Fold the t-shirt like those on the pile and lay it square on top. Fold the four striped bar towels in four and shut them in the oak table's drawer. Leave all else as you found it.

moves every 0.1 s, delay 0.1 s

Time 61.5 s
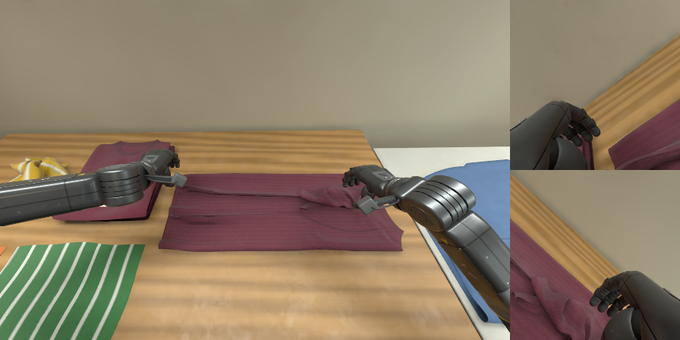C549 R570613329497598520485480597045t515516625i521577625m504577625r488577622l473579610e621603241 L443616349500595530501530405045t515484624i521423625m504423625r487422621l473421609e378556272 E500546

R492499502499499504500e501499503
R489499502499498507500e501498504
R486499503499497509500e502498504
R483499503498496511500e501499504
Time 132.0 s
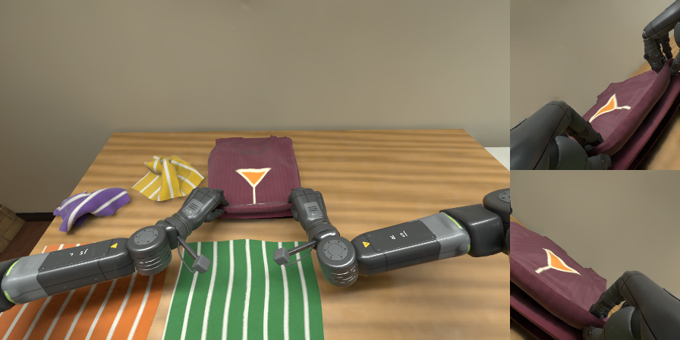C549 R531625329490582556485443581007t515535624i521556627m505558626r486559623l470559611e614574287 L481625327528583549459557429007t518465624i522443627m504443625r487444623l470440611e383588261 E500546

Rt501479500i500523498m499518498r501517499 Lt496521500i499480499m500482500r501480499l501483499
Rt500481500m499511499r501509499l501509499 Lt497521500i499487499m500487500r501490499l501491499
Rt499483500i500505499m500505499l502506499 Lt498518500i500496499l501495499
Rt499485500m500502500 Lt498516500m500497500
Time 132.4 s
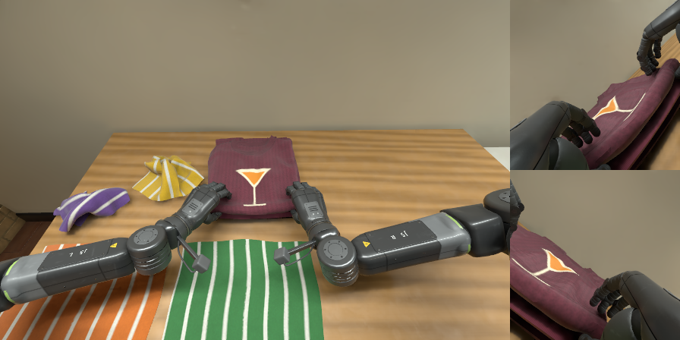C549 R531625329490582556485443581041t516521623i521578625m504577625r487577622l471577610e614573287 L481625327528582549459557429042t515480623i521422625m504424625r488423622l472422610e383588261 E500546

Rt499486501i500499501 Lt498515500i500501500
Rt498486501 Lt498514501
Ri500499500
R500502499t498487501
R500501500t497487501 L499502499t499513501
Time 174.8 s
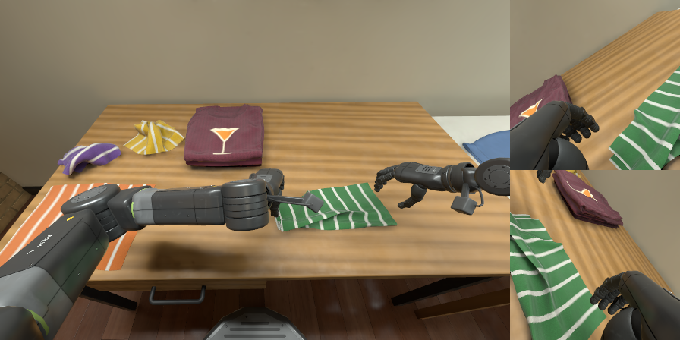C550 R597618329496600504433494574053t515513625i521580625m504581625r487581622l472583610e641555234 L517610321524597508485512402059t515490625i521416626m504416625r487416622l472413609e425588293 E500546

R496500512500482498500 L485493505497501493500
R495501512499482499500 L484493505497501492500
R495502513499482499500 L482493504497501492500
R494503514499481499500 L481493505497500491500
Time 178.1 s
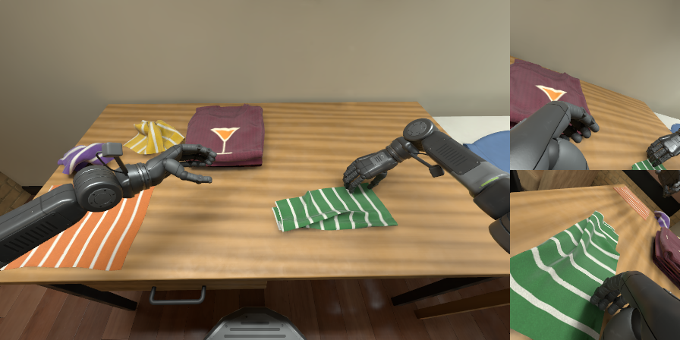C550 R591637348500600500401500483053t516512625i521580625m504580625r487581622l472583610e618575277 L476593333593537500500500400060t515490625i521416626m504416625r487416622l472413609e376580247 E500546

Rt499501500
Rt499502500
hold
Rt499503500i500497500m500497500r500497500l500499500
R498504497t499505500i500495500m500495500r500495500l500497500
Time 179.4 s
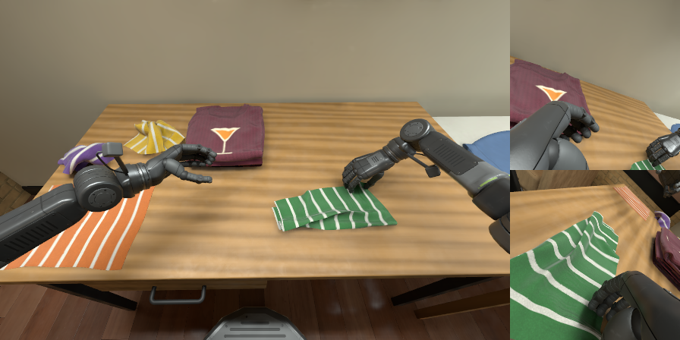C550 R589637348500600500401500483037t514517625i521569626m504569625r487568622l472575610e618574277 L476593333593537500500500400060t515490625i521416626m504416625r487416622l472413609e376580248 E500546

R497504496t501507500i500495500r500495500l500496500
R497504496t501507500i500494500m500496500r500495500l500496500
R496505496t501508499i500494500m500495500r500495500l500496500
R496505496t500508499i500494500r500495500l500495500
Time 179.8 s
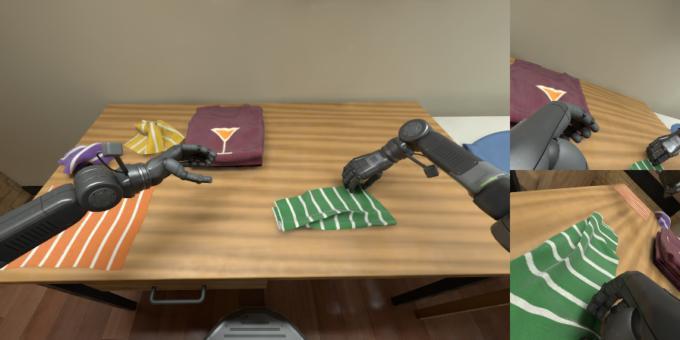C550 R588637348500600500401500483027t515522625i521563626m504564625r487562622l472570610e618574276 L476593333593537500500500400060t515490625i521416626m504416625r487416622l472413609e376580248 E500546

R496505496t500507499i500494499m500495500r500495500l500495500
R497504497t500505500i500494500m500495500r500495500l500494500
R497504497t500504500i500495500r500495500l500494500
R497504496t500505500i500495500m500496500r500495500l500494500
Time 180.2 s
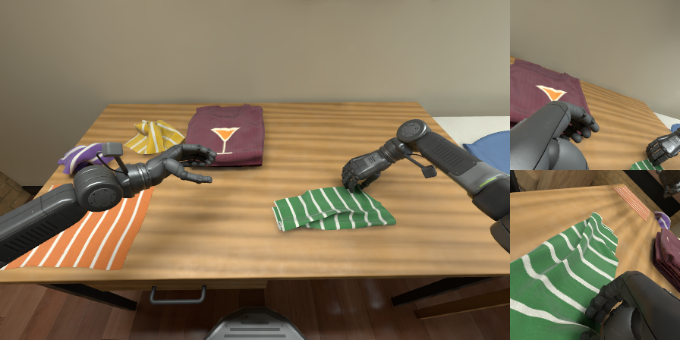C550 R586637348500600500401500483015t515527624i521557626m504558625r487556622l472563610e618574276 L476593333593537500500500400060t515490625i521416626m504416625r487416622l472413609e376580248 E500546

R497504496t500506500i500494500m500495500r500495500l500494500
Rt500507500i500494500r500494500l501494500
Rt501502500i500494499m500495500r500494500l501494500
R499505497i500493498m500495500l500494499
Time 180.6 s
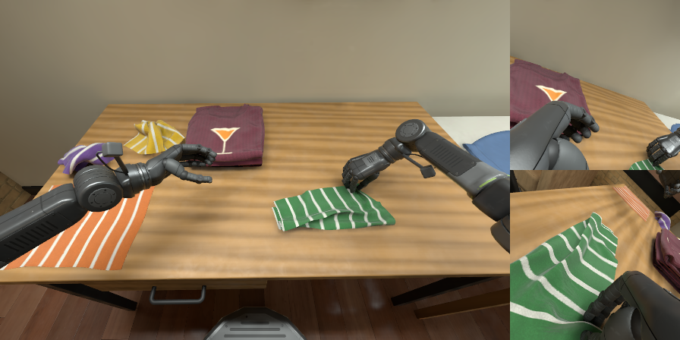C550 R586637348500600501401500483007t514530625i521551626m504553625r487549622l473556610e618574276 L476593333593537500500500400060t515490625i521416626m504416625r487416622l472413609e376580248 E500546

Rm500495500l500494499
Rt501503499i500499500m500497500l500495500
Rt501515496i499496498m500498498
Rt502525492i498491496m500496497
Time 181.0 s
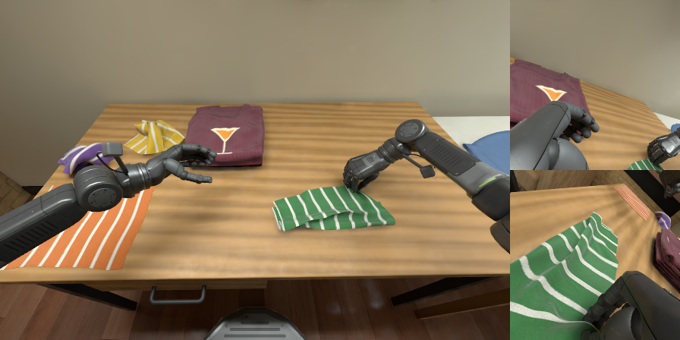C550 R586637348500600501401500483002t515530624i521546624m504549625r487547622l472550610e618574276 L476593333593537500500500400060t515490625i521416626m504416625r487416622l472413609e376580248 E500546

Rt503530489i498489494m500495496
Rm500496498
Ri499488495
Rt503527490m500497499
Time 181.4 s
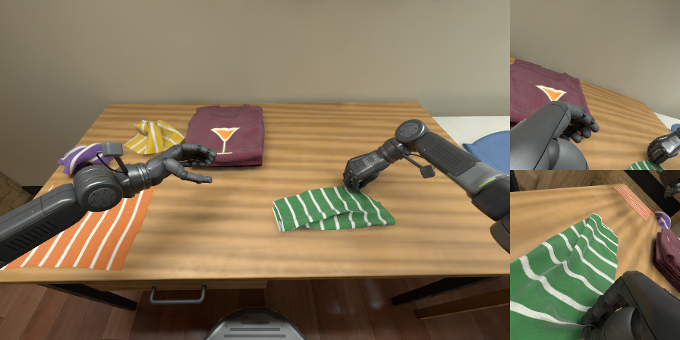C550 R586637348500600501401500483000t515534624i523546624m504546623r487547622l472549610e618574276 L476593333593537500500500400060t515490625i521416626m504416625r487416622l472413609e376580248 E500546

hold
Rt504527490i499486494m501496499
Rm501495498
hold
R499503496
R499496496
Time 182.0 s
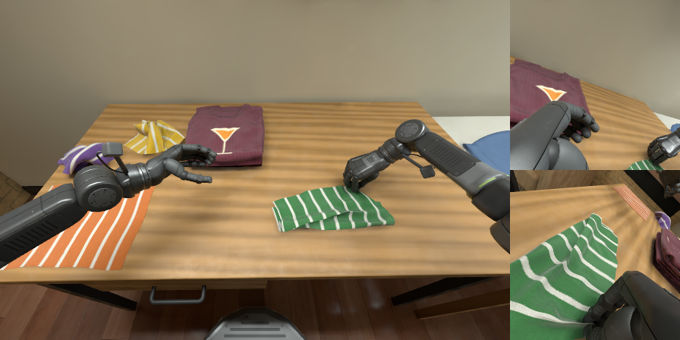C550 R586637348500600501401500483000t514536624i521548625m504547624r487547622l472549610e618574276 L476593333593537500500500400060t515490625i521416626m504416625r487416622l472413609e376580247 E500546

R498487496
R497472498t504526489m501494497
R496462497501501500500
R495457497501503500500
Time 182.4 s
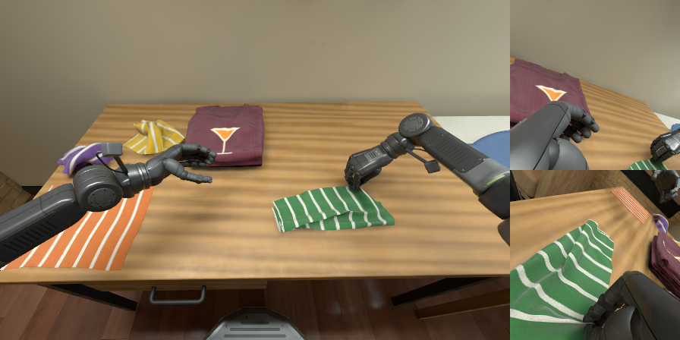C550 R584628347500600500401500484000t514536624i521548625m505548625r487547622l472549610e620571275 L476593332593537500500500400060t515490625i521416626m504416625r487416622l472413609e376580247 E500546

R494457496500505501500e495484511
R493457495499509501500
R492456495500513502500
R490457494500517502500
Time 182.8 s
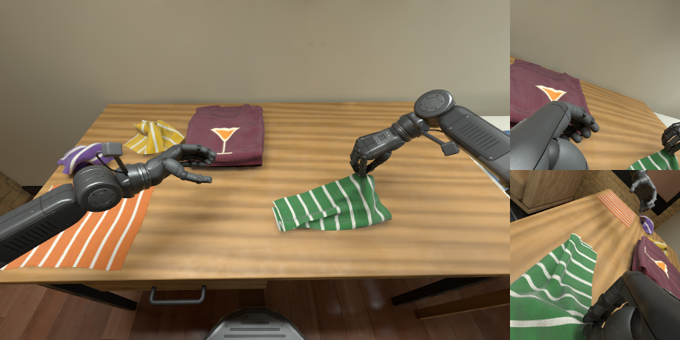C550 R582610346499600500400499495000t514536624i521548625m505548625r487547622l472549610e625564272 L476593332593537500500500400060t515490625i521416626m504416625r487416622l472413609e376580247 E500546

R490458493500519502500
R489458493500519503500
R489459494501519503500
R488461495501518503500
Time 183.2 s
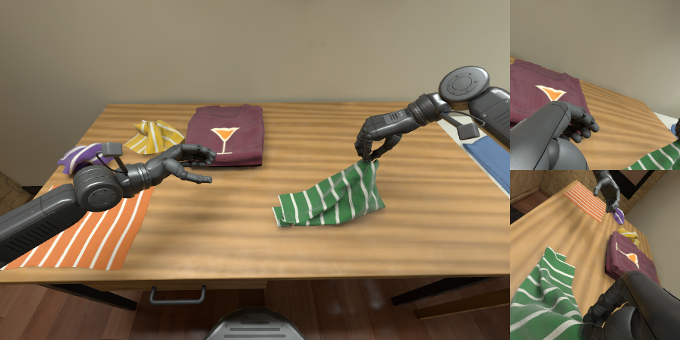C550 R577594344496600501402496521000t514536624i521548625m505548625r487547622l472549610e630559266 L476593332593537500500500400060t515490625i521416626m504416625r487416622l472413609e376580247 E500546

R488462496501517502500e497488507
R487464496501517502500
R487464496501517503500
R486465496501516503500
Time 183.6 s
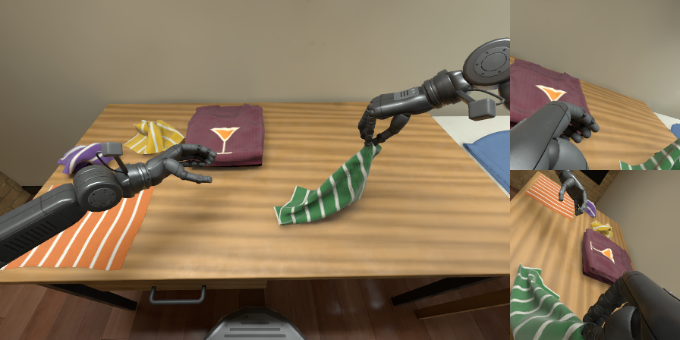C550 R572578343494600504410493543000t514536624i521548625m505548625r487547622l472549610e632554263 L476593332593537500500500400060t515490625i521416626m504416625r487416622l472413609e376580247 E500546

R486465496501516503500
R485465497501516502500
R485466497502516502500
R484467497502516503500
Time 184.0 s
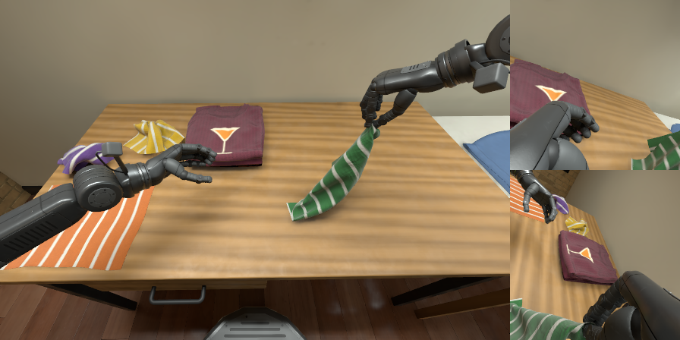C550 R567564343492599507422490562000t514536624i521548625m505548625r487547622l472549610e632549263 L476593333593537500500500400060t515490625i521416626m504416625r487416622l472413609e376580247 E500546

R485466497502516503500e489487518
R486466497503516503500e489485517
R486466497503516502500
R486467498503516503500
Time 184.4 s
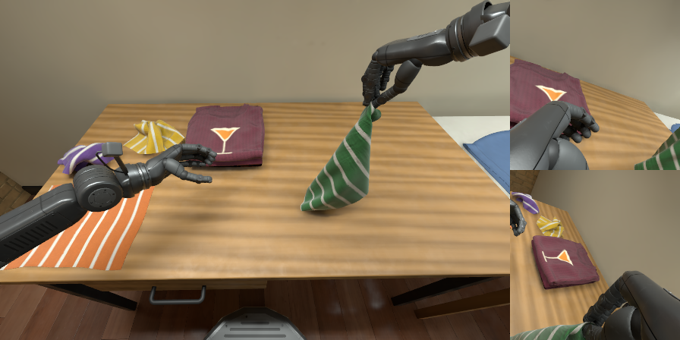C550 R561551343491599513438484577000t514536624i521548625m505548625r487547622l472549610e630544266 L476593333593537500500501400060t515490625i521416626m504416625r487416622l472413609e376580247 E500546

R486468499504515503500
R486467500505515503500
R486467500505515503500
R487469501505514503500
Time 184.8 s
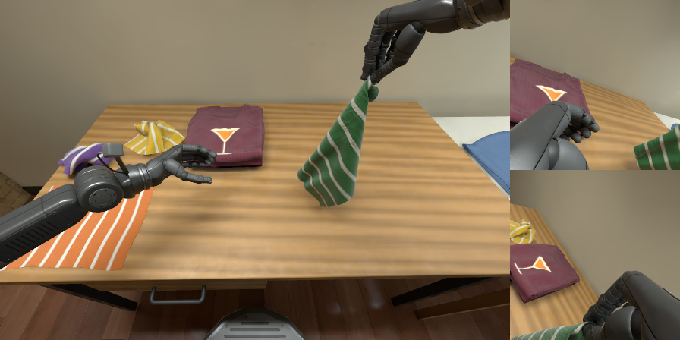C550 R555538344491597520457477587000t514536624i521548625m505548625r487547622l472549610e626537270 L476594333593537500500500400060t515490625i521416626m504416625r487416622l472413609e376581247 E500546

R489473501505513502500
R491480500504510502500
R494486499503507501500
R497492499502503501500
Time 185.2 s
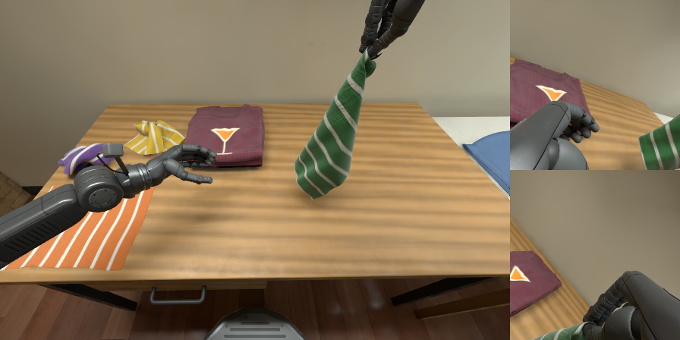C550 R552529345492596527470472591000t515536624i521548625m505548625r487547622l472549610e623532274 L476594333593537500500500400060t515490625i521416626m504416625r487416622l472413609e376580247 E500546

hold
hold
R500501498500500500500
hold
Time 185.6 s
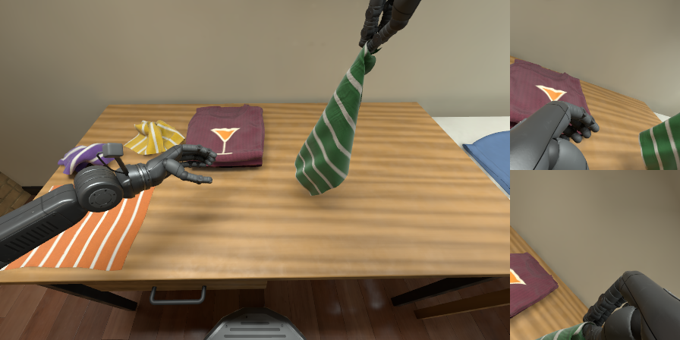C550 R552528345492596528471471591000t515536624i521548625m505548625r487547622l472549610e622532274 L476594333593537500500500400060t515490625i521416626m504416625r487416622l472413609e376580247 E500546

hold
hold
hold
hold
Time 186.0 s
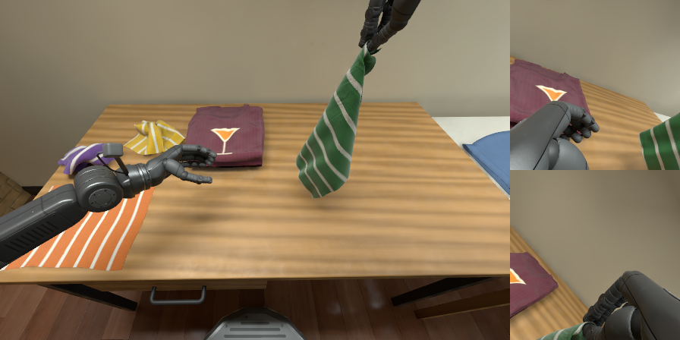C550 R552528345492596528471471591000t515536624i521548625m505548625r487547622l472549610e622532274 L476594333593537500500500400060t515490625i521416626m504416625r487416622l472413609e376580247 E500546

hold
hold
hold
hold
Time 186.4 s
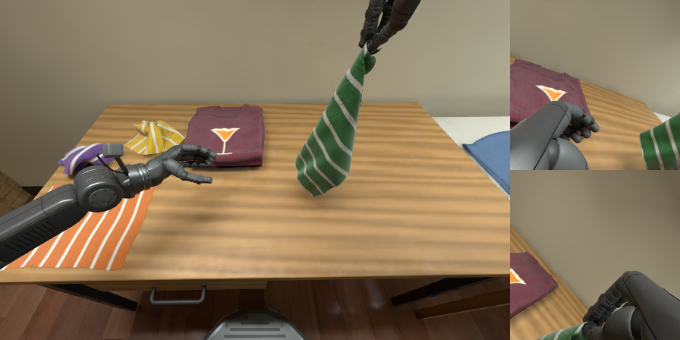C550 R552528345492596528471471591000t515536624i521548625m505548625r487547622l472549610e622532274 L476594333593537500500500400060t515490625i521416626m504416625r487416622l472413609e376580247 E500546

hold
hold
hold
hold
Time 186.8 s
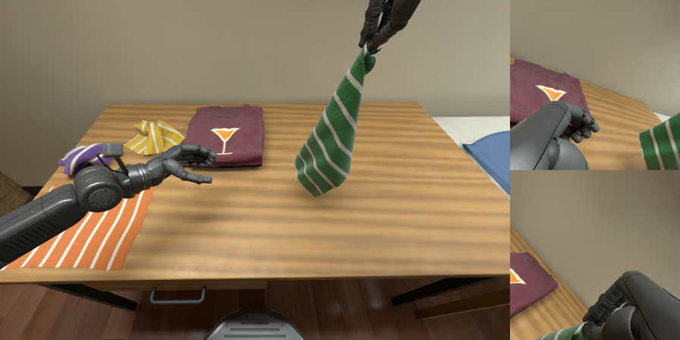C550 R552528345492596528471471591000t515536624i521548625m505548625r487547622l472549610e622532274 L476594333593537500500500400060t515490625i521416626m504416625r487416622l472413609e376580247 E500546

hold
hold
hold
hold
hold
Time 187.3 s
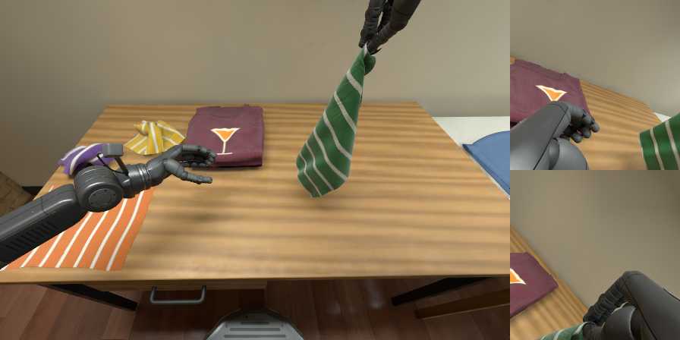C550 R552528345492596528471471591000t515536624i521548625m505548625r487547622l472549610e622532274 L476594333593537500500500400060t515490625i521416626m504416625r487416622l472413609e376580247 E500546

R499500496500496500500
R498500495499492500500
R497499493498487500500e496504506
R497499492498484499500
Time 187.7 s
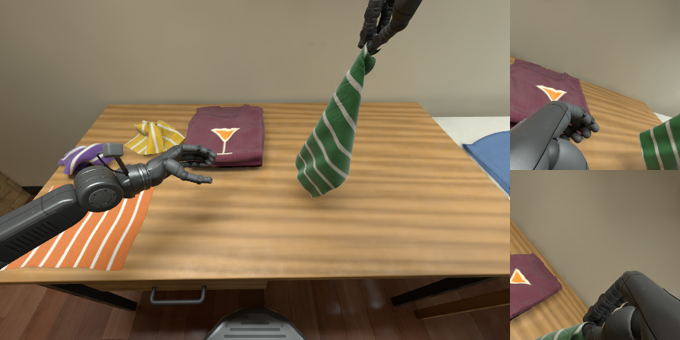C550 R551528344490596526462472588000t515536624i521548625m505548625r487547622l472549610e623532274 L476594333593537500500500400060t515490625i521416626m504416625r487416622l472413609e376580247 E500546

R497499492498482499500
R496500492498482499500
R495500492497482499500
R495500492498482498500
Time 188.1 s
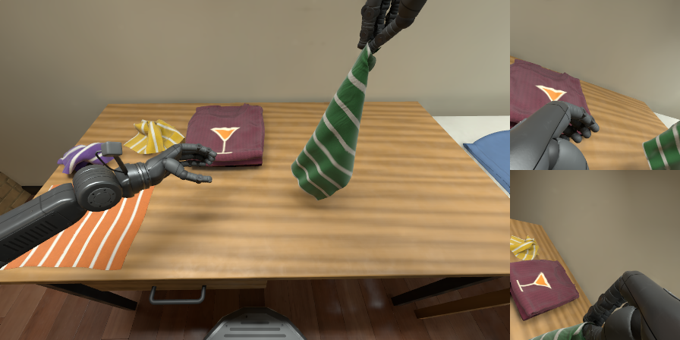C550 R549528341486597520441476577000t514536624i521548625m505548625r487547622l472549610e623533274 L476593332593537500500500400060t515490625i521416626m504416625r487416622l472413609e376580247 E500546

R495500492498482498500
R496500492498482498500
R495500492498482499500
R495500493498482498500
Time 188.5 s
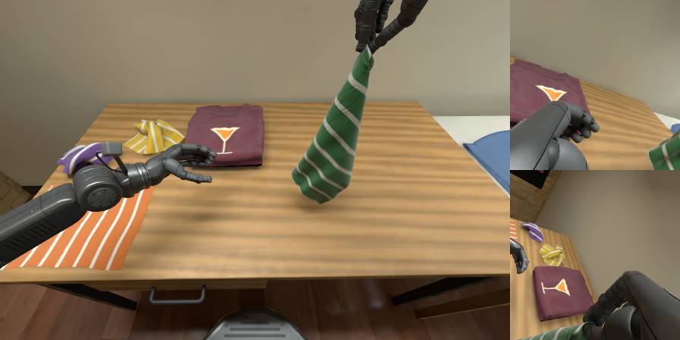C550 R547527339484598513423480561000t514536624i521548625m505548625r487547622l472549610e621534277 L476593332593537500500500400060t515490625i521416626m504416625r487416622l472413609e376580247 E500546

R495500493498482498500
R495500493499482498500
R495501493499482498500e481500519
R495500493499482498500e480497518
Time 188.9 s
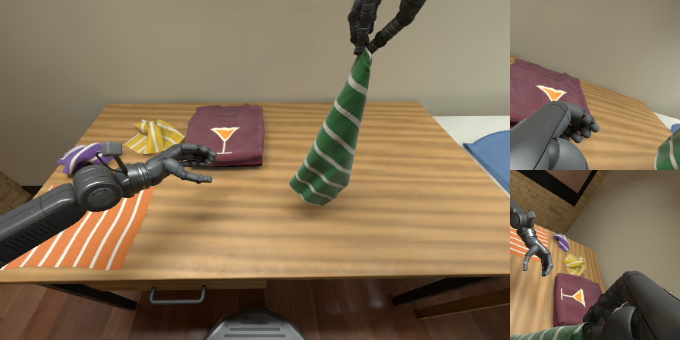C550 R545528337485599507410483540000t514536624i521548625m505548625r487547622l472549610e617535281 L476593332593537500500500400060t515490625i521416626m504416625r487416622l472413609e376580247 E500546

R495499493499482498500 Le506505512
R494501493499482497500
R494499493500482497500
R494501493500482497500
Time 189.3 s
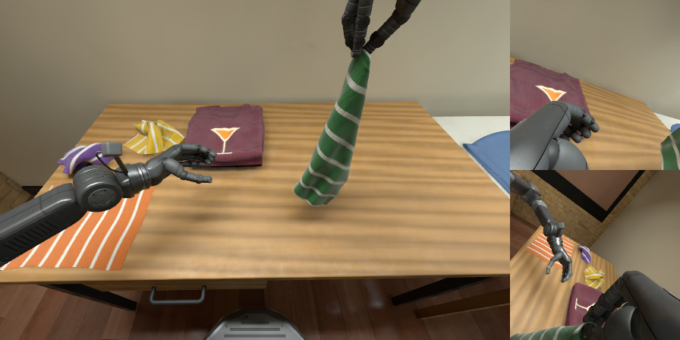C550 R543528334487599503402487516000t514536624i521548625m505548625r487547622l472549610e612533285 L476593333593537500500500400060t515490625i521416626m504416625r487416622l472413609e376580247 E500546

R494500493500482498500
R494500493500481498500
R494500493500482498500
R494500493500482497500
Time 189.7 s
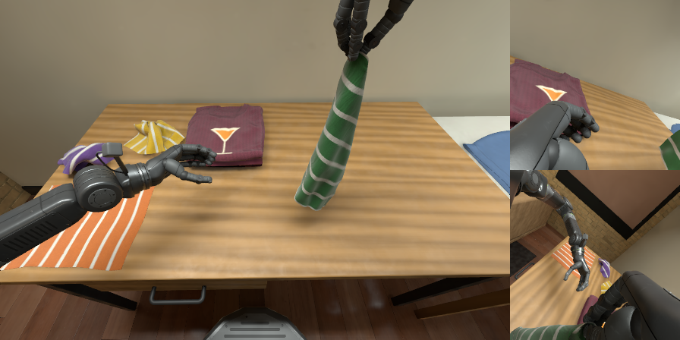C550 R541528332490600500401490491000t514536624i521548625m505548625r487547622l472549610e606533289 L476593332593537500500500400060t515490625i521416626m504416625r487416622l472413609e376580247 E500546

R494501493500482497500
R494501493500482498500
R494500493501482498500e472492513
R494500494501482498500e474487509
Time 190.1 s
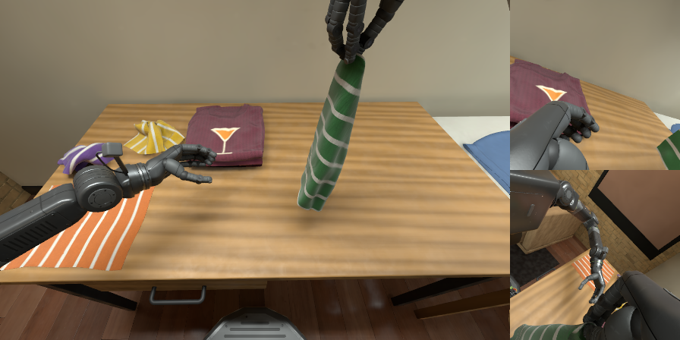C550 R539528330494600498406494466000t514536624i521548625m505548625r487547622l472549610e599531293 L476593332593537500500500400060t515490625i521416626m504416625r487416622l472413609e376580247 E500546

R494500493501482498500e475484507
R494500493501482498500e473486508
R494501493502482498500e474482507
R494501494502482498500e476475501
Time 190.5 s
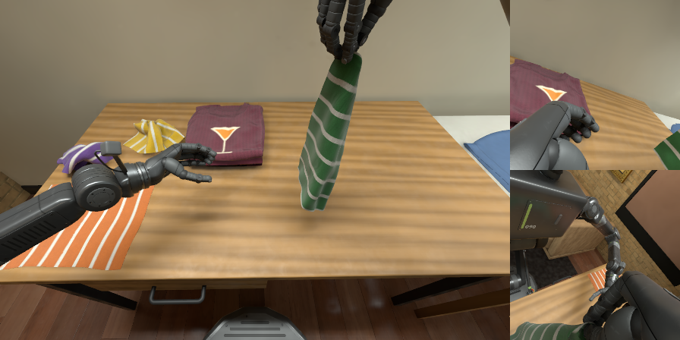C550 R536527329497600498417497444000t513536624i521548625m505548625r487547622l472549610e595524294 L476593332593537500500500400060t515490625i521416626m504416625r487416622l472413609e376579247 E500546

R495501494502484498500e477471498 L502501497
R496501494502486499500e476474499
R497500495501489499500e475480500
R498501496501492499500e476486503
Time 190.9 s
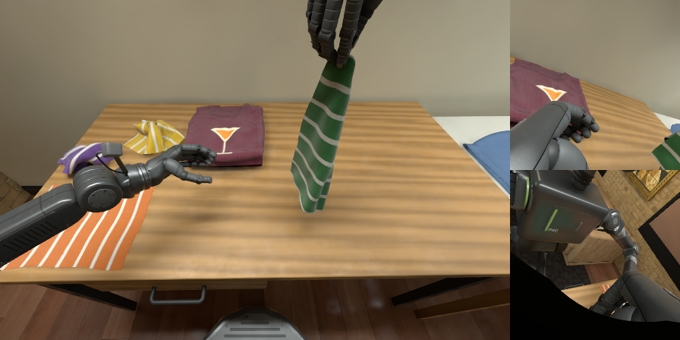C550 R534528328500600500430500428000t513536624i521548625m505548625r487547622l472549610e592513290 L476593332593537500500500400060t515490625i521416626m504416625r487416622l472413609e376580247 E500546

Re479495506
hold
hold
hold
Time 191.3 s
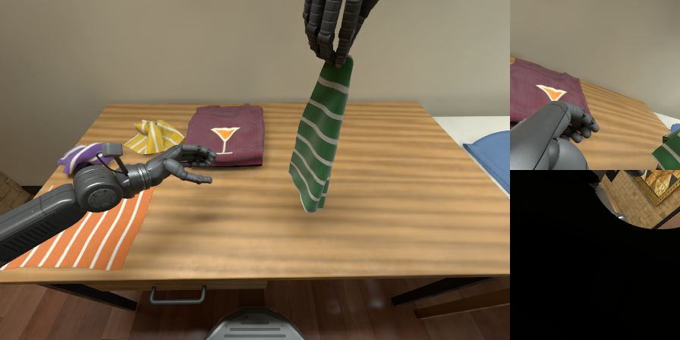C550 R534528328500600501433501426000t513536624i521548625m505548625r487547622l472549610e591510288 L476593332593537500500500400060t515490625i521416626m504416625r487416622l472413609e376580247 E500546

hold
hold
R501501497
R502501497
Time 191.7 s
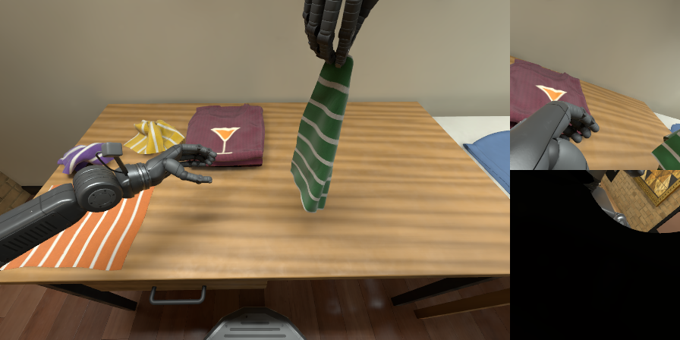C550 R534528328500600501433501426000t513536624i521548625m505548625r487547622l472549610e591510289 L476593332593537500500500400060t515490625i521416626m504416625r487416622l472413609e376580247 E500546

hold
R502501498
hold
hold
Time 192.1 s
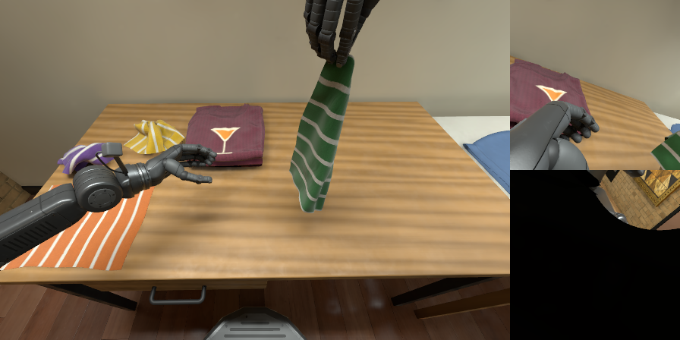C550 R534527328500600501433501426000t513536624i521548625m505548625r487547622l472549610e591510289 L476593332593537500500500400060t515490625i521416626m504416625r487416622l472413609e376580247 E500546

hold
hold
hold
hold
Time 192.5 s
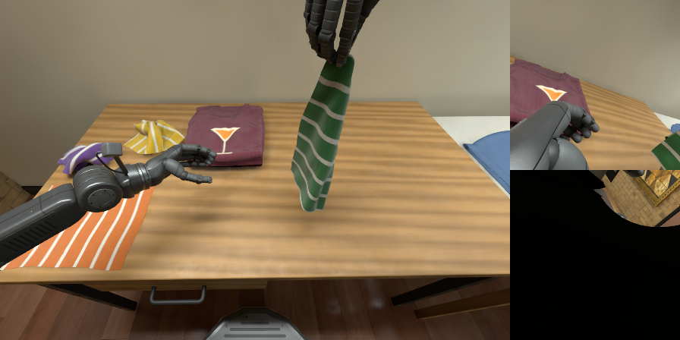C550 R534527328500600500433501426000t513536624i521548625m505548625r487547622l472549610e591510289 L476593332593537500500500400060t515490625i521416626m504416625r487416622l472413609e376580247 E500546

hold
hold
hold
hold
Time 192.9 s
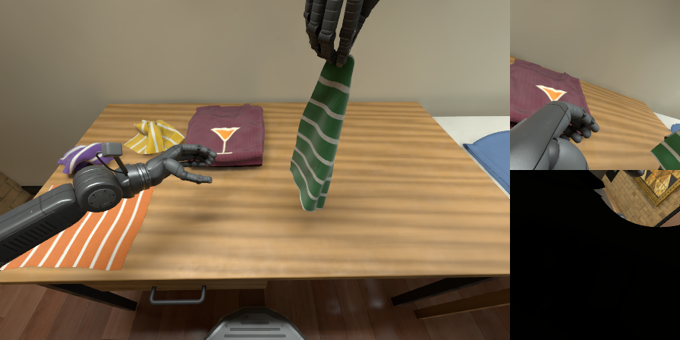C550 R534527328500600500433501426000t513536624i521548625m505548625r487547622l472549610e591510289 L476593332593537500500500400060t515490625i521416626m504416625r487416622l472413609e376580247 E500546

hold
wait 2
R501501497
hold
L502501499500501499500t500497500i500503500m500504500r500503500l500504500
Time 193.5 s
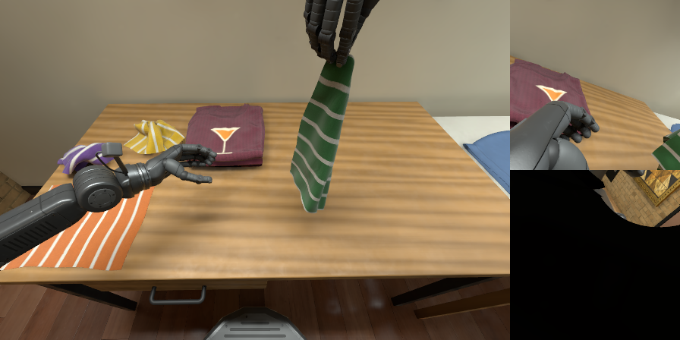C550 R534527328500600500433501426000t513536624i521548625m505548625r487547622l472549610e591510289 L476593332593537500500500400060t515490625i521416626m504416625r487416622l472413609e376580247 E500546

L504501502500503498500i500504500
L507502505500506497500t500497500m500503500
L510502509499509496500t500495500i500501500
L513502512499512495500t500500499
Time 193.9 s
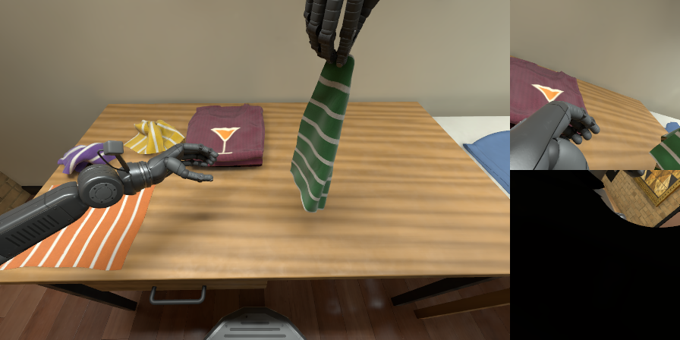C550 R534527328500600501433501426000t513536624i521548625m505548625r487547622l472549610e591510289 L477594334594534495494500400053t515487625i521419626m504419625r487419622l472417609e378582251 E500546

L516502512500513494500t500500499
L518502510500513494500t500501500i500501500e536531533
L520503509499513495500
L521502509499513495500
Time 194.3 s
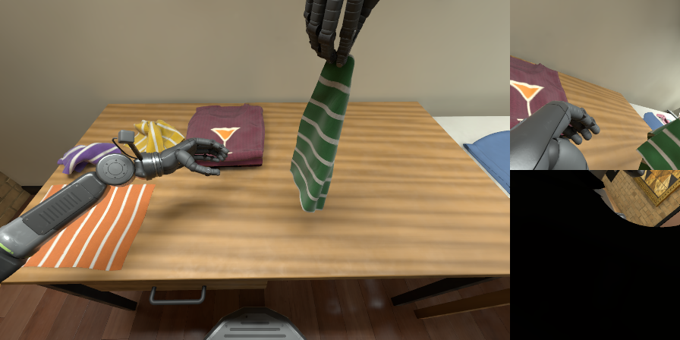C550 R534527328500600501433501426000t513536624i521548625m505548625r487547622l472549610e591510288 L483594339594526477476500403052t515487624i521419626m504419625r487419622l472417609e388592259 E500546

L522503508498513495500
L523503508498513495500
L525503507498513495500
L526503506498513495500
